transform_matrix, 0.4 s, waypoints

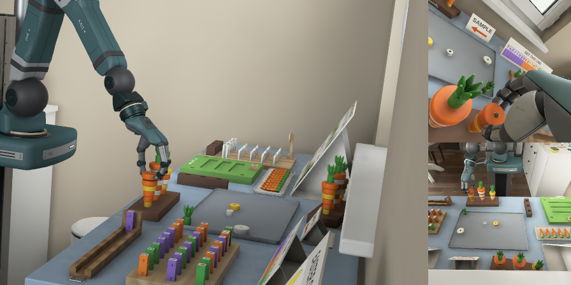R 494 -172 113, 0 0 -100, 92 -40 0, 36, tips 16 22 124, 24 72 125, 6 73 125. Base. Camera 1016 -1806 515, -22 96 -18, 97 24 10
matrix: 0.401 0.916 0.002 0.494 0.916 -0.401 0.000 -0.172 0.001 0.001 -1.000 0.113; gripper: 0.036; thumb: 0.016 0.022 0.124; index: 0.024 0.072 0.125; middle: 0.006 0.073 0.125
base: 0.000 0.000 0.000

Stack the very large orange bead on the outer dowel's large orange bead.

matrix: 0.401 0.916 0.001 0.493 0.916 -0.401 0.000 -0.172 0.001 0.001 -1.000 0.113; gripper: 0.042; thumb: 0.016 0.017 0.124; index: 0.024 0.076 0.125; middle: 0.006 0.077 0.125
